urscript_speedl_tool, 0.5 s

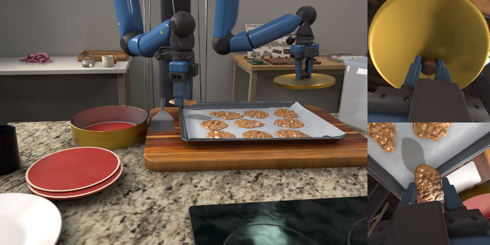R -2 273 913, 1 100 0, -38 0 -93, 51. L 476 254 1181, 10 99 -3, -98 9 -15, 30. Base. Camera 369, 0 36 93, 100 0 0

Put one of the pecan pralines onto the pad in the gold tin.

speedl(in_tool([-0.230, 0.114, 0.002, 0.00, -0.01, -0.17]), a=5) # right
rq_move(123) # right
speedl(in_tool([0.000, 0.000, 0.000, 0.00, 0.00, 0.00]), a=5) # left
rq_move(255) # left
set_base([0.000, 0.000, 0.000])
